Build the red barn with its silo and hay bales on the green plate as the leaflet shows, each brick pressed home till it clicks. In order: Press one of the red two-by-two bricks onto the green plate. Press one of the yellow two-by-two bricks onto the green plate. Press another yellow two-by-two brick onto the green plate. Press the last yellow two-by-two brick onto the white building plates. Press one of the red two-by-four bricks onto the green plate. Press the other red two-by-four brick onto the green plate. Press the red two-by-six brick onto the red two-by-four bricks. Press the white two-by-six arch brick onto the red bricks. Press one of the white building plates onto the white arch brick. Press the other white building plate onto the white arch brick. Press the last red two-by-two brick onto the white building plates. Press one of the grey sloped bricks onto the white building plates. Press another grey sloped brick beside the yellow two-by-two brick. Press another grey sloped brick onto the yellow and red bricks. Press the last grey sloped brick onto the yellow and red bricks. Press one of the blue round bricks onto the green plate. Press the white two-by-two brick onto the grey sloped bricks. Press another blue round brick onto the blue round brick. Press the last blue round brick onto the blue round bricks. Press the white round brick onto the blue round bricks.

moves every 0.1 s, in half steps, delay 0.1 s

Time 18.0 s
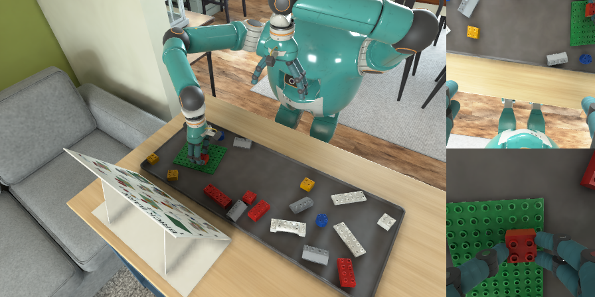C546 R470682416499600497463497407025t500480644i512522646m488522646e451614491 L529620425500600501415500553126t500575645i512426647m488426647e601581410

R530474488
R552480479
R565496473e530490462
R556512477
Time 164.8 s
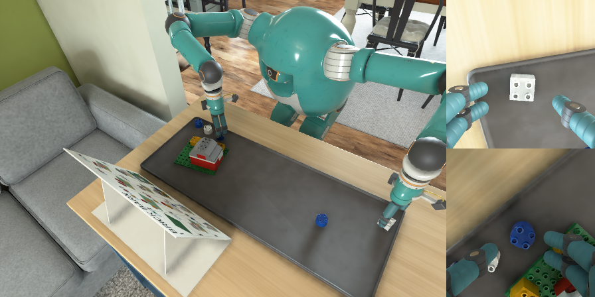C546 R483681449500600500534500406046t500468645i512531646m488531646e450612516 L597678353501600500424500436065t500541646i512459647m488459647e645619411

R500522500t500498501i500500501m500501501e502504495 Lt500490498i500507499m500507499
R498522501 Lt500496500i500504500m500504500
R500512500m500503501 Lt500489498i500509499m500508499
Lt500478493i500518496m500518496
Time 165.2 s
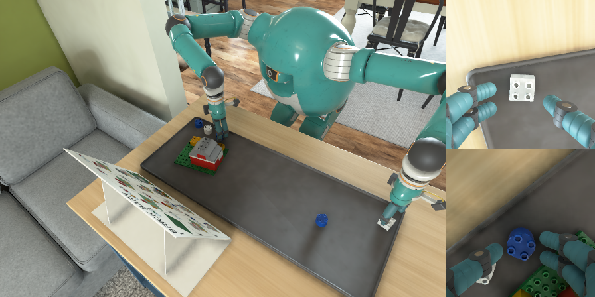C546 R484686449500600500535500406041t500471645i512529646m488529646e450613515 L597678353501600500424501436046t500531645i512468646m488468646e645619411

Ri500501500 Lt500501500i500501500m500501500
Li500496501m500496501
hold
hold
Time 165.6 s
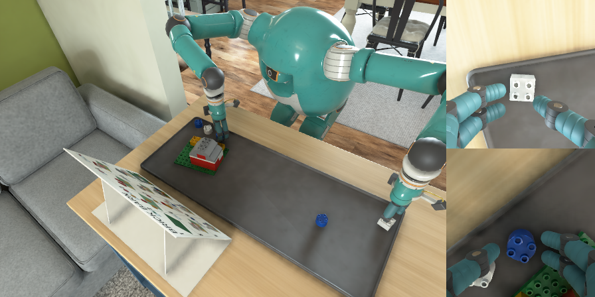C546 R484686449500600500535500406044t500469646i512530647m488530647e450614515 L597678353501600500424501436034t500525644i512474646m488474646e645619411

R499502498t500505500i500495500m500495500
R499504498
R500506500t500505500i500495500m500495500
Rt500505500i500495500m500495500
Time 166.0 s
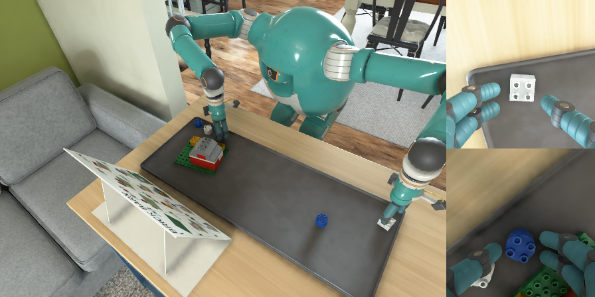C546 R484686449500600500535500406038t500472646i512527647m488527647e450614515 L597678353501600500424501436043t500531645i512470646m488470646e645619411

Rt500505500i500495500m500495500
Rt500505500i500495500m500495500
Rt500505500i500495500m500495500
Rt500501500i500499500m500495500
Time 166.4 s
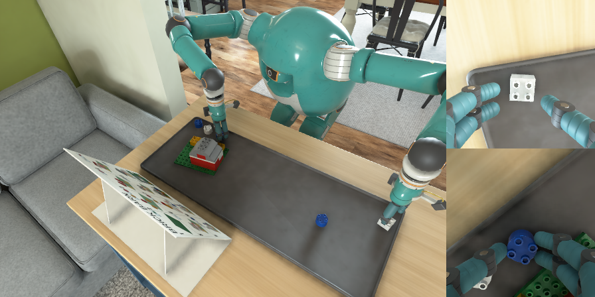C546 R484687449500600500535500406027t500477646i512522647m488522647e450614515 L598678353501600500424501436044t500531645i512470646m488470646e645619411

Rt500501500i500499500m500499500
Rt500513495i500490497m500491497
Rt500525489i500481493m500482493
Rt500525489i500481493m500482493
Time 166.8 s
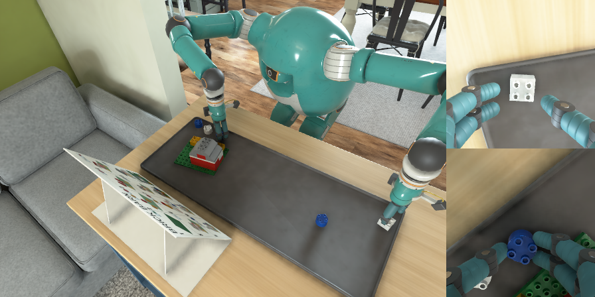C546 R484687449500600500535500406024t500479645i512521647m488519647e450614515 L598678353501600500424501436044t500531645i512470646m488470646e645619411

Ri500480493m500481493
R500492500
R500480500i500480492
R500464500m500481492
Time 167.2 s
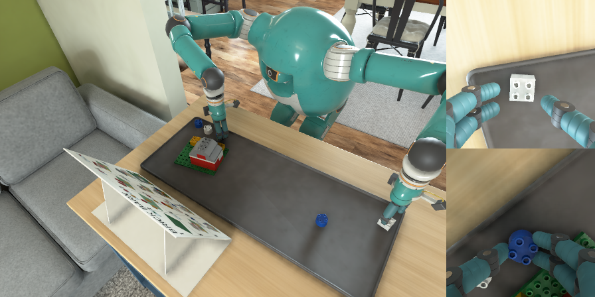C546 R484686449500600500535500406022t500481645i512520647m488519647e450614515 L597678353501600500424501436044t500531645i512470646m488470646e645619411

R500452500
R497446497t500524489i500479492m500480492
R488446492500502500500t500525489
R470444480500508500500
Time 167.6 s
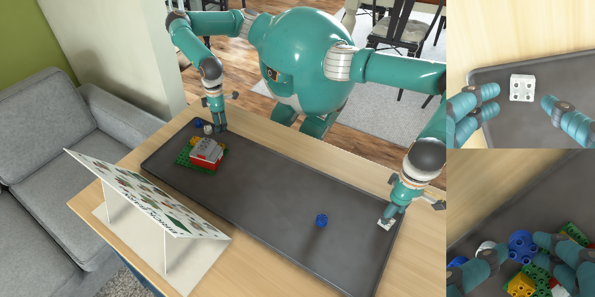C546 R483676449500600500534500406022t500481645i512520647m488519646e451610516 L598678353501600500424501436044t500531645i512470646m488470646e645619411

R448446467500514500500e511480495
R423450456499518498500e514486488
R406458445499522498500e520496475
R404486444500524500500t500526487i500477491m500479491
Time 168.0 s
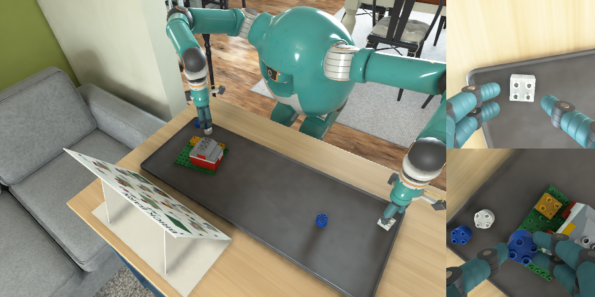C546 R470664441501600499524499403022t500481645i512520647m488519646e453606515 L598679353501600500424501436044t500531645i512470646m488470646e645619411

R412510448498522501500t500529485i500475489m500476489
R429532460498518501500t500531483i500473488m500474488
R451540470499512503500
R473544483499506503500 L500500500
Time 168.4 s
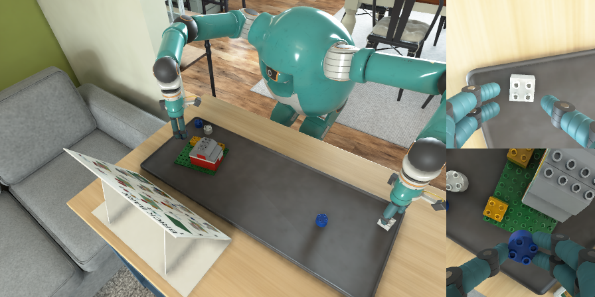C546 R452669430501600499508499400021t500481645i512520646m488519646e458613505 L597678353501600500424501436044t500531645i512470646m488470646e645619411

R491540493t500531484
R499526498
R500508500
hold
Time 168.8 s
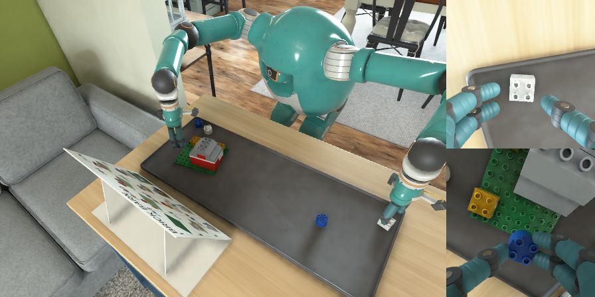C546 R451674429501600499507499400021t500481645i512520646m488519646e458616504 L597678352501600500424501436044t500531645i512470646m488470646e645619411

hold
R501532502497498499500 L499516498501502502500
R503560501497496497500e485524511 L497532497
R501556502e490518508 L497534497
R500530500500498500500e498514501 L499526498
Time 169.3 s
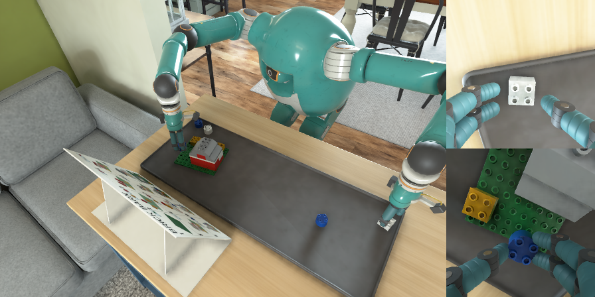C546 R451681429502600497509497400021t500481645i512520646m488519646e456619506 L597682352500600500423500436044t500531645i512470646m488470646e644619410

R500516500e499510503 L503514501
R500510500
R500504500
L500502500
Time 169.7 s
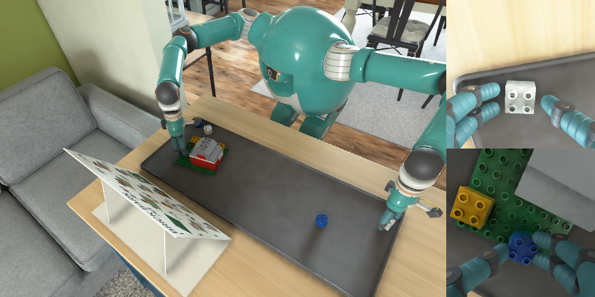C546 R451685429502600497510497401021t500481645i512520646m488519646e455621506 L597685352500600500423500436044t500531645i512470646m488470646e644619410

R500502500
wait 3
R500512500 L500502500t500496500i500505500m500505500
R500520500 L500504500499500498500
R500524500 Lt500496500
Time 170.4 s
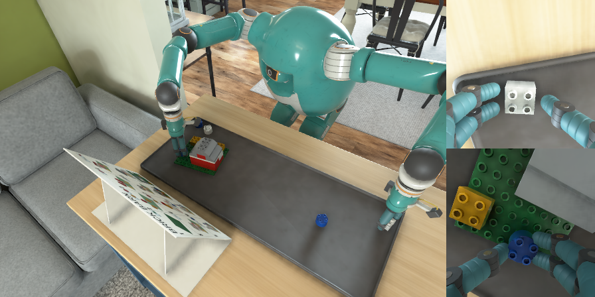C546 R451686429502600497510497401021t500481645i512520646m488519646e455621506 L597686352500600500423500436042t500530645i512471646m488470646e644619410

R500526500 Lt500496500i500505500m500505500
R500528500 Lt500496500i500505500m500505500
R500530500 Lt500496500
L497502499t500496500i500505500m500505500
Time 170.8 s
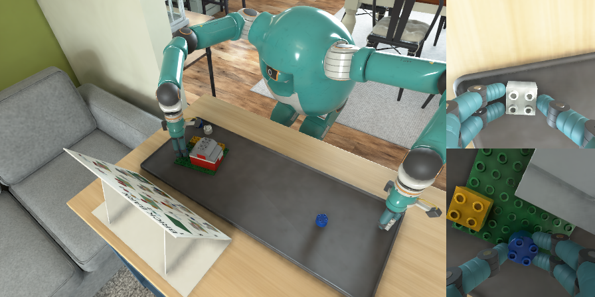C546 R451686429501600496509496401021t500481644i512520646m488518646e455622506 L597686352501600500423500436030t500524645i512478647m488477646e644619410

R498528501 Lt500495499i500504499m500504499
R500520500 Lt500483494i500513496m500513496
R500512500 Lt500471486i500522491m500522491
R500510500 Lt500468483i500525489m500525489
Li500526489m500526489
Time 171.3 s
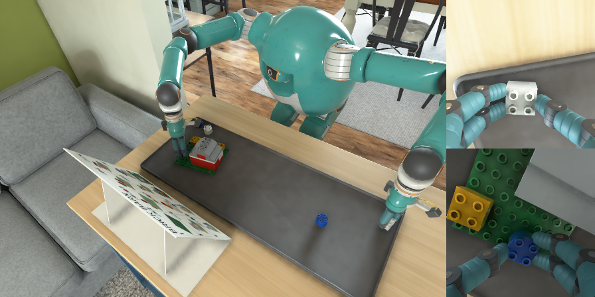C546 R451686429501600497510497401021t500481645i512520646m488518646e455622506 L597686352501600500423501436026t500522645i512479646m488479646e644619410

Lt500470485
Li500527489
R500510500t500524489i500480493m500481493 L499500498
R500506500t500509497i500493498m500493498 L499492498
R500502500t500499500i500501500m500501500 L500482500
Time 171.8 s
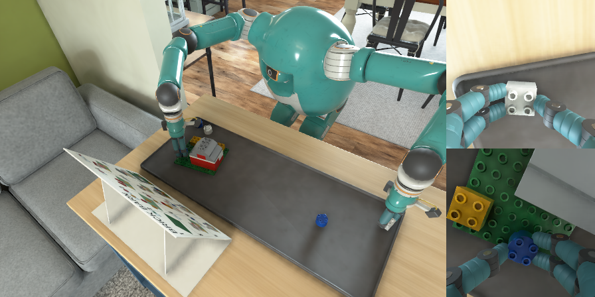C546 R451686429502600497510497401021t500481645i512520646m488519646e455622506 L597686352501600500423500436025t500521644i512479646m488479646e644619410

R500500500t500498500i500502500m500502500 L496464502500502500500
R500494500t500497500i500503500m500503500 L485452506500504500500
R500474500t500496500i500503500m500503500 L463458520500508500500e493502494
R500454500t500493500i500506500m500507500 L436470533500516500500e487502488
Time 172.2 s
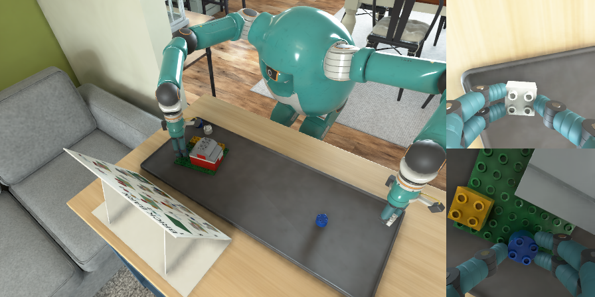C546 R451685429502600498510497400028t500477645i512523647m488522646e455621506 L595678353500600500422500438025t500521644i512479646m488479646e644618410

R501444502i500505500m500506500e505468502 L409474546500522500500e474494478
R501444502i500503500e506466504 L389474556500526500500e462488470
R503456512e497474514 L381474562500530500500
R506470526e484478530 L381476564502530499500
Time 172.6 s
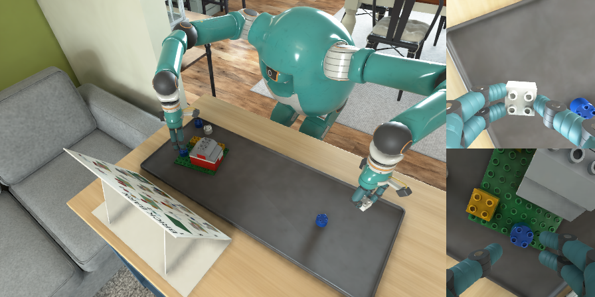C546 R451675429501600497510497400039t500471645i512528647m488528646e456616506 L578673363501600499414500450025t500521644i512479646m488479646e639617406

R511482554t500500501e466472555 L381476564502530499500
R518496581502502499500e453476575 L379474563500530500500
R523502603e448480595 L379474563500530500500
R525506613503502501500e454484599 L381478562500528500500
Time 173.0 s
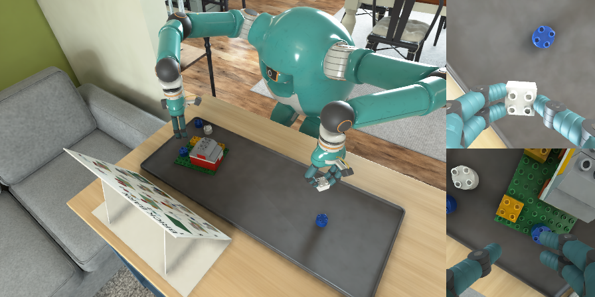C546 R454670440501600498509498400040t500471646i512528647m488528646e450610517 L552667377502600499404501471025t500521644i512479646m488479646e624612398

R526518610503502501500e464488592 L381480562500528500500
R524532596504502500500 L381480562500530500500
R515540569504502498500 L381482562500530500500
R509540542 L381484562500528500500
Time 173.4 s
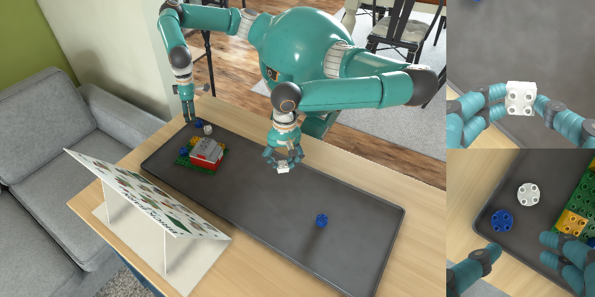C546 R459674463500600499508499400040t500471646i512528647m488528646e442608537 L526662391502600499400502492025t500521644i512479646m488479646e600605393

R504526520 L381484562502528499500
R502510506 L381482564500530500500e379484521
L381488564501530502500e381486531
L383492563501530502500e383490541
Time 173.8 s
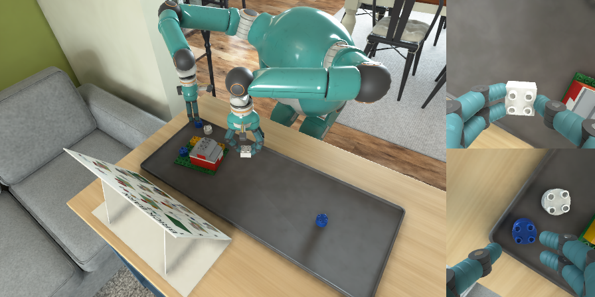C546 R460679469500600499507499400040t500471646i512528647m488528646e440610541 L501659405503600498401503514025t500521644i512479646m488479646e574601395

L390498558498528501500
L400500552498524501500
L427508539500518500500
L455512523500512500500
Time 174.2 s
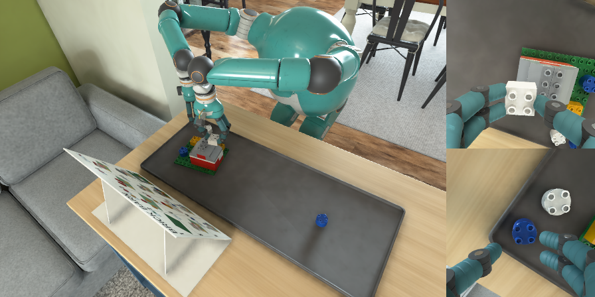C546 R460680469500600500507500400040t500471646i512528647m488528646e440610541 L477658418503600498406503534025t500521644i512479646m488479646e549601405

L480510508
L494504502
hold
hold
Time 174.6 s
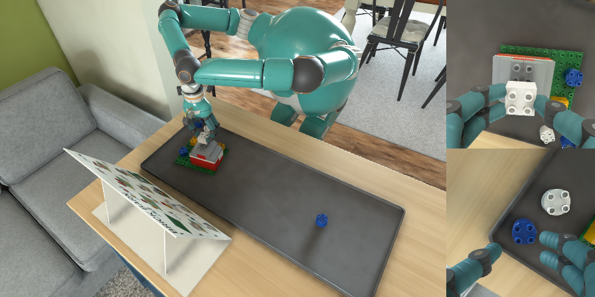C546 R460679469500600500507500400040t500471646i512528647m488528646e440610541 L471660421503600498408504539025t500521644i512479646m488479646e543603409

hold
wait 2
L502500499
hold
hold
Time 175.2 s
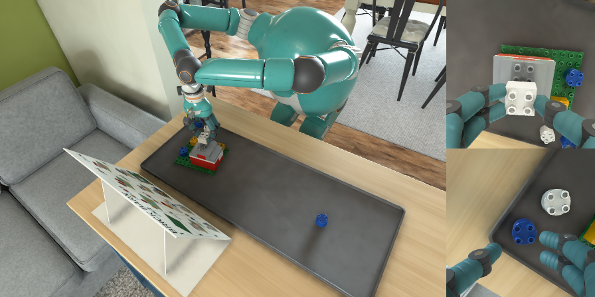C546 R460679469500600500507500400040t500471646i512528647m488528646e440610541 L471660421503600497408503539025t500521644i512479646m488479646e544603409

hold
R507510495501496502500 L497508497500504500500
R511518491501494502500 L495516493500508500500
R510522494 L496518495
R503522497500498500500 L499514498
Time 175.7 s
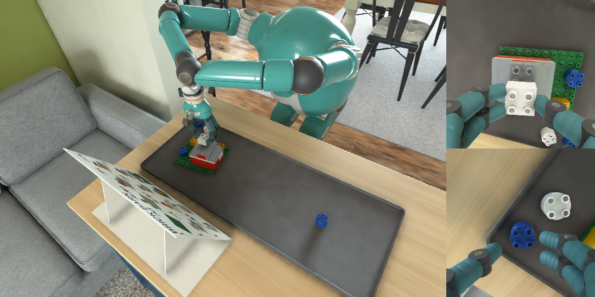C546 R462681468500600500509500400040t500471646i512528647m488528646e440611540 L471661421503600497409503542025t500521644i512479646m488479646e543604408

R500522500
R500520500
R500514500
hold
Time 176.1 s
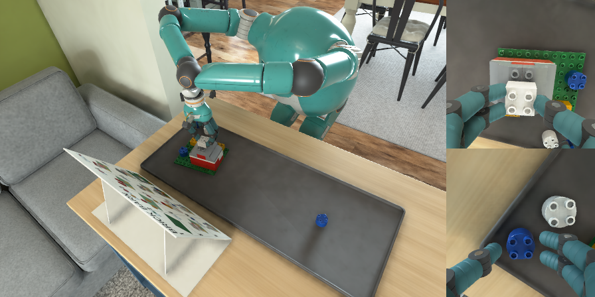C546 R462686468500600500510500401040t500471646i512528647m488528646e440613539 L471663420502600497409503542025t500521644i512479646m488479646e543605408

hold
hold
R500502500t500506500i500495500m500495500 L500510500
L500518500
R500504500t500506500i500495500 L500524500
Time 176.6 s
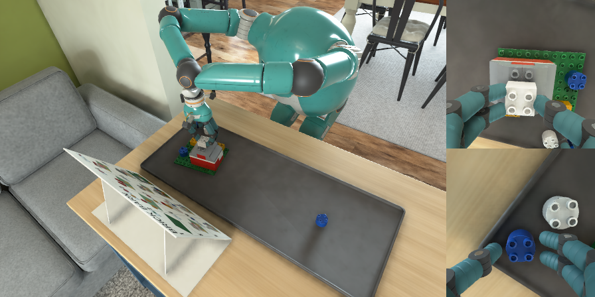C546 R462687468500600500510500401038t500472646i512527647m488528646e440614538 L471663420502600497409503542025t500521644i512479646m488479646e543605408

Rt500506500i500495500m500495500 L499528498
Rt500506500i500495500m500495500 L500528500t500471486i500527488
Rt500506500i500495500 L500528500t500470485i500526489
Rt500507498i500495499m500496499
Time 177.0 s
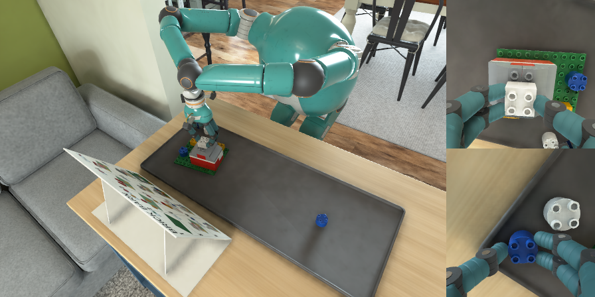C546 R462687468500600500510500401026t500479646i512522647m488522647e440614538 L471664420502600497409503542025t500521644i512479646m488479646e543605408

Rt500519492i500486495m500487496
Rt500530484i500477490m500478491 L500518500
Rt500533481i500473488m500474489 L500510500
Ri500472488m500474489 L500510500
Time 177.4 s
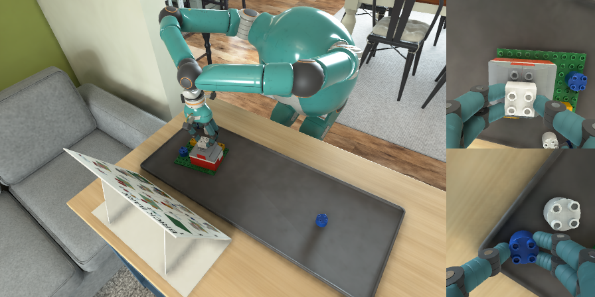C546 R462687468500600500510500401022t500482645i512521647m488521646e440614538 L471664420502600497409503542025t500521644i512479646m488479646e543605408

L500510500
Rt500531483
hold
Lt500477490i500520493m500520493
R500492500 L500506500t500492497i500507498m500507498
R500480500 L500500500t500501500i500499500m500499500
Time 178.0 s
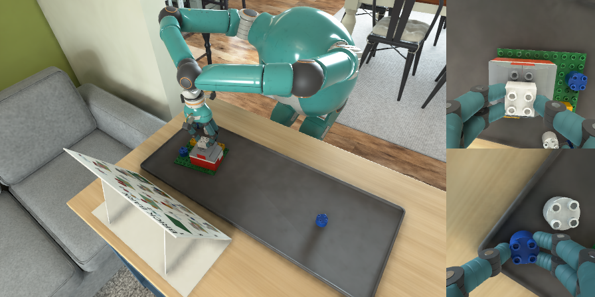C546 R462687468500600500510500401022t500482645i512521647m488521646e440614538 L471664420502600497409503542025t500521644i512479646m488479646e543605408

R498462496 L500498500t500502500i500498500m500498500
R496450491500504500500e509472496 L500492500t500503500i500497500m500497500
R491460467500514500500 L503474497t500503500i500496500m500496500
R484478440499526498500 L510458494501498502500t500507501i500494500m500494500
